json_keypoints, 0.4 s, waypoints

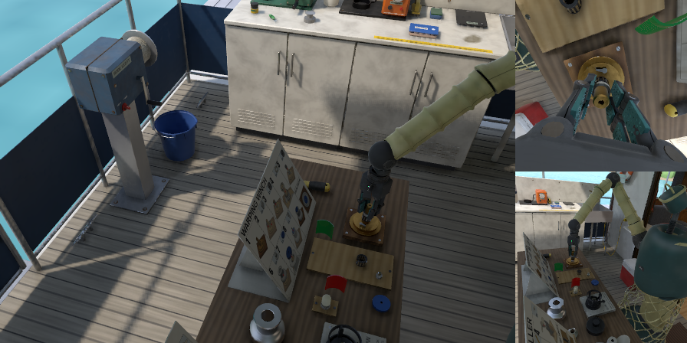R 613 -331 917, 1 1 -100, 85 -53 0, 28. Camera 654 686 1960, 24 -70 -68, -95 -32 0
{"arm": {"points": [612.0, -331.7, 1036.8, 592.2, -318.0, 916.8, 633.1, -343.8, 916.8]}}

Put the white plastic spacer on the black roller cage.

{"arm": {"points": [611.8, -331.0, 1036.5, 587.1, -314.4, 916.5, 637.8, -346.3, 916.6]}}
